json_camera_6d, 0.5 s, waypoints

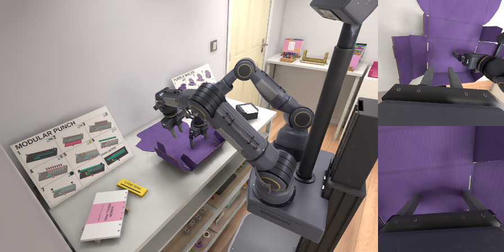R 60 96 1259, 6 84 54, 67 -43 60, 110. L -56 35 1069, 21 72 66, 63 -62 47, 36. Base. Camera 1594, -6 -84 -54
{"right": {"position": [0.060, 0.096, 1.259], "rotation": [-0.737, -0.328, 0.592, 0.674, -0.430, 0.601], "gripper": 0.110}, "left": {"position": [-0.056, 0.035, 1.069], "rotation": [-0.745, -0.321, 0.585, 0.633, -0.616, 0.469], "gripper": 0.036}, "base": [0.000, 0.000, 0.000]}

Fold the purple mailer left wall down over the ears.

{"right": {"position": [0.063, 0.107, 1.267], "rotation": [-0.738, -0.324, 0.592, 0.671, -0.449, 0.591], "gripper": 0.110}, "left": {"position": [-0.120, 0.031, 1.102], "rotation": [-0.739, -0.313, 0.596, 0.658, -0.522, 0.542], "gripper": 0.058}, "base": [0.000, 0.000, 0.000]}
